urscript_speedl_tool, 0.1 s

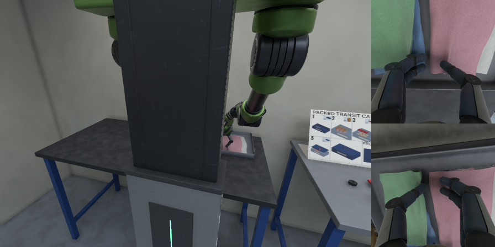R 293 549 1169, -4 97 24, 96 11 -26, 26, tips 0 -22 145, 12 21 147, -12 21 147. L 248 550 979, 9 98 15, 96 -5 -29, 26, tips 0 22 145, 12 -21 146, -12 -21 146. Base. Camera 577, 0 38 93, 100 -1 0

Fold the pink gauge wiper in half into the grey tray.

speedl(in_tool([0.008, -0.032, -0.036, 0.00, 0.00, 0.00]), a=5) # right
rq_move(202) # right
set_thumb([0.000, 0.000, 0.000]) # right
set_index([0.000, 0.000, 0.000]) # right
set_middle([0.000, 0.000, 0.000]) # right
speedl(in_tool([0.006, -0.030, -0.039, 0.00, 0.00, 0.00]), a=5) # left
rq_move(217) # left
set_thumb([0.000, 0.000, 0.000]) # left
set_index([0.000, 0.000, 0.000]) # left
set_middle([0.000, 0.000, 0.000]) # left
set_base([0.000, 0.000, 0.00])
